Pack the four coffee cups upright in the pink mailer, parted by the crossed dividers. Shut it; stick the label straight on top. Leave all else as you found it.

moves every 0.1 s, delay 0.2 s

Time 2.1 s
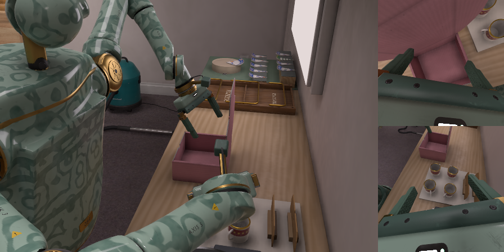C528 R519624416504551586595472512110e463590319 L517640517550586487434528430110e448539549

hold
R499496500e499504500 L500496501e505489493
R499488500e496507502 L499488501500500499500e512473485
R499480500500500499500e494505505 L499481500e515464483
R499478500e493500507 L498479499e514466485
R500482500e494500508 L499482500e513471488
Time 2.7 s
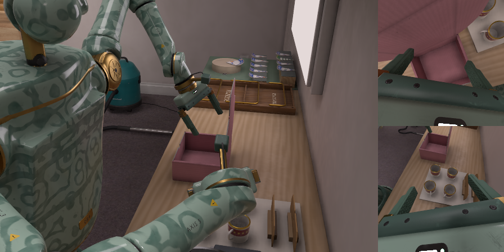C528 R519619416504551586595471512110e462592320 L517636517550585488434529431110e452529544

R501489500500500501500e496504507 L501488500e511479489
R501498500e499507504 Le508491492
Re499506501
hold
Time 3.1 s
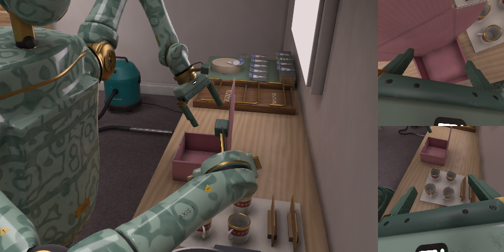C528 R519614416504551586595472512110e460593323 L517631517550586487434528431110e457520539

L499499500
hold
R500495500
R500484500
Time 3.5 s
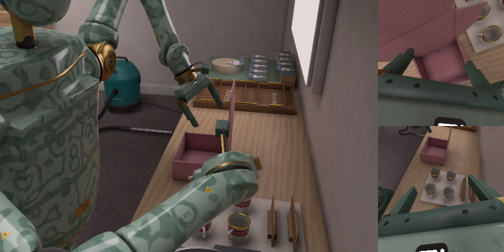C528 R519614416504551586595472512110e460594323 L517631517550586487434529431110e457520539

R499474500
R499471500
R499475500
R500487500
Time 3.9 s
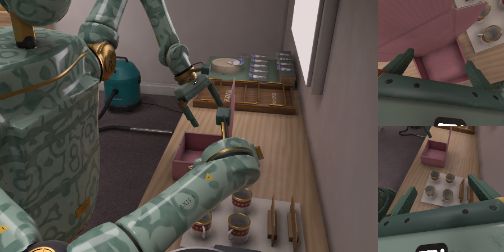C528 R519605416504551586595472512110e461589323 L517631517550586487434529431110e457520539

R500496500
hold
hold
B500501502
B498505508
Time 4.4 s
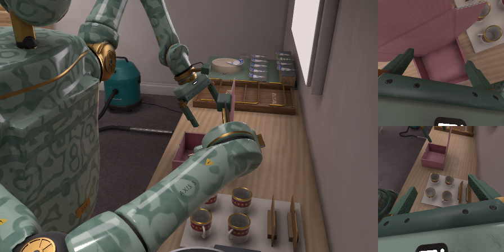C528 R519601416504551586595472512110e462587323 L517631517550586487434529431110e457520539

B495512518
B492519529
B489526539
B486531547
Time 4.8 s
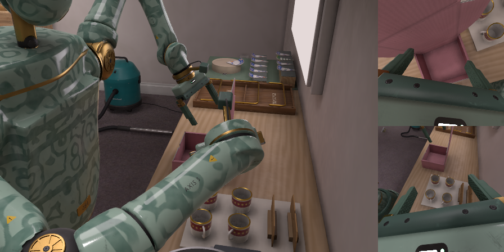C528 R519601423500550586595472516110e467587331 L514630525551586490437529428110e451520547

B484535554
B482538559
B481540562
B481541563
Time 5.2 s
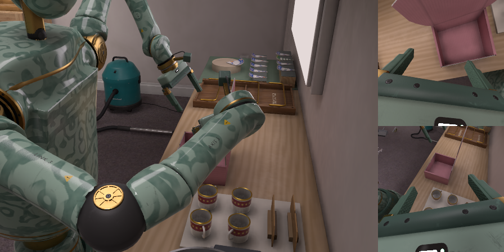C528 R517601457487551585591472530110e480587360 L496631556552586497448529419110e430520570

B482540563
B483538560
B483536556
B485532548
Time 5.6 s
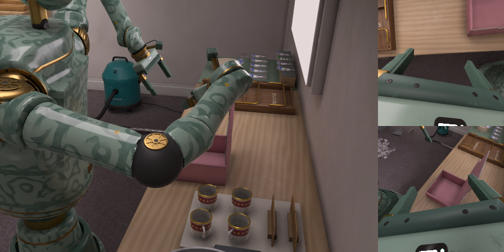C528 R508601499471551581584472547110e490587395 L468631592551586507465528411110e400520592

B488528542
B491521533
B494514522
B497507511
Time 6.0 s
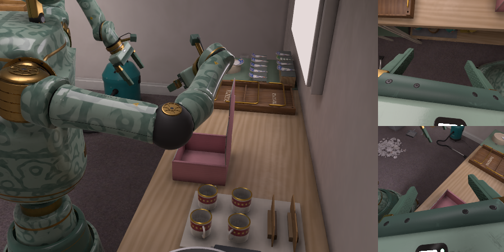C528 R495601528460551576576472558110e492587420 L443631614550586514477528407110e378520604

hold
hold
hold
hold
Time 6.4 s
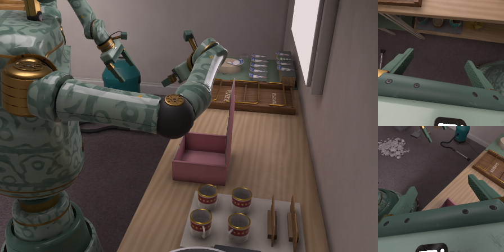C528 R492601533458551575574472561110e492587424 L437631618549586516480528406110e375520605

hold
hold
R500497499502500501500
R499492499505501501500e499500493
